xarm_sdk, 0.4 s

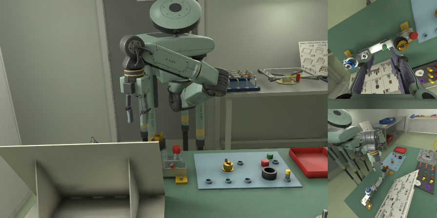R 610 -296 1075, 0 -1 -100, 67 74 0, 45. Base. Camera 1548 -450 1425, -92 24 -32, 27 96 -5
arm.set_servo_cartesian([609.8, -295.6, 1074.6, -179.8, 0.4, 137.7])
arm.set_gripper_position(315)
base.move(0.0, 0.0, 0.0)

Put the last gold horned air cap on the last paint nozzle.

arm.set_servo_cartesian([637.1, -190.5, 1065.3, -180.0, -0.1, 148.8])
base.move(-0.1, 0.1, 0.0)
